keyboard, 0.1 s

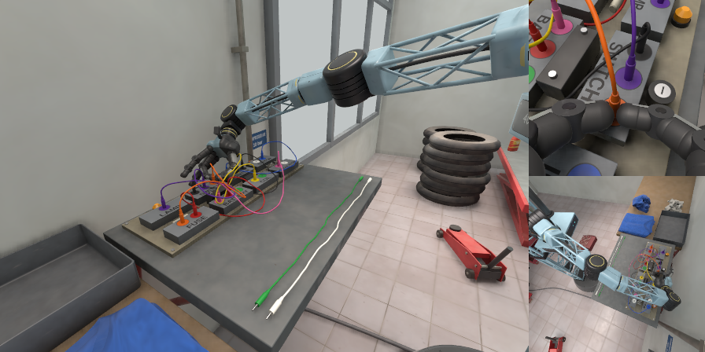R -188 330 773, -22 58 -78, -96 0 27, 1, tips 0 -15 159, 30 95 176, 0 10 161, -30 95 176. Base. Camera 378, -2 39 92, 100 5 0

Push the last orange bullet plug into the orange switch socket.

> f1 x1
